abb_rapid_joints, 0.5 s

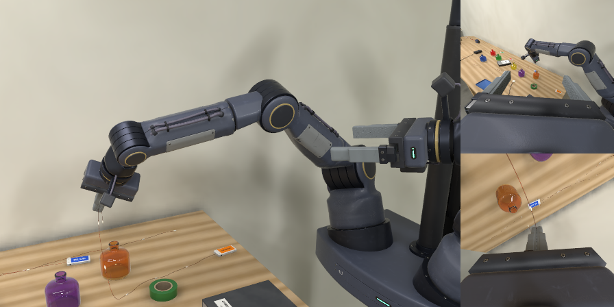R joints -21 59 -43 47 -22 70 116, 674 -334 187, 16 -60 -78, 89 -26 38, 0. L joints -8 -18 -12 117 62 57 86, 383 134 416, 51 -84 -16, -85 -53 4, 110. Torso joints 509. Base. Camera 941 718 654, -47 -82 -31, -87 50 0
T_ROB_R: MoveAbsJ [-20.9,58.8,-43.0,46.9,-22.1,69.9,115.8], vmax, fine, tool0;
T_ROB_R: g_MoveTo 0.0;
T_ROB_L: MoveAbsJ [-7.7,-17.6,-11.8,117.1,61.5,57.0,85.9], vmax, fine, tool0;
T_ROB_L: g_MoveTo 110.0;
Set_torso [509.2];
Set_base [0.0,0.0,0.0];

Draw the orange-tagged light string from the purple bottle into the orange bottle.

T_ROB_R: MoveAbsJ [-24.3,63.3,-42.9,43.6,-21.0,75.4,121.3], vmax, fine, tool0;
